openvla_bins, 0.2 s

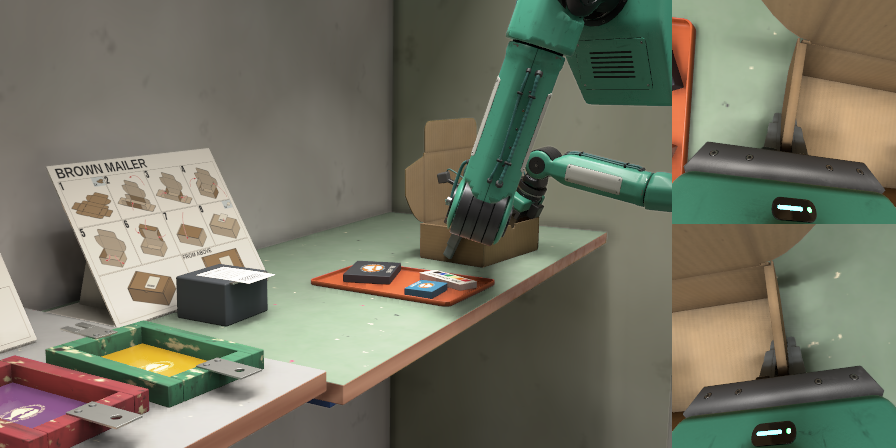R 418 29 2122, -32 83 46, 63 -18 76, 11. L 258 62 1938, -34 83 44, 65 -13 75, 9. Base. Camera 418, 0 -99 -17

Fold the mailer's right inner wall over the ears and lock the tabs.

128 128 129 128 128 128 22 128 128 129 128 128 128 16 128 128 128
